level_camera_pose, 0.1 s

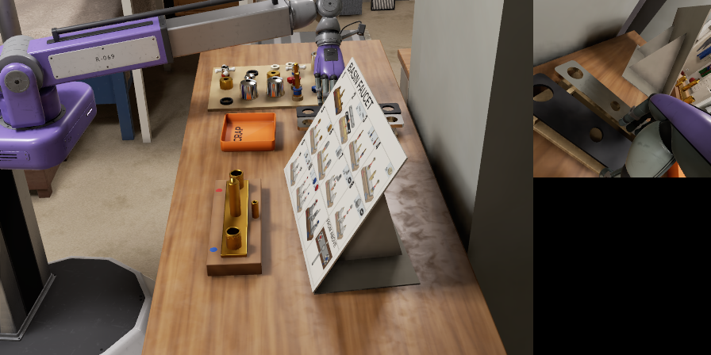R 146 770 1593, 0 100 0, 0 0 -100, 63, tips 15 8 122, 21 87 123, 4 87 123, -12 87 120, -28 88 105. Camera 824, -2 53 85, 100 4 0
R536692648500600500500500400063t500500500i500500500m500500500r500500500l500500500

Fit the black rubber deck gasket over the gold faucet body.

R536696649500600500501500400064
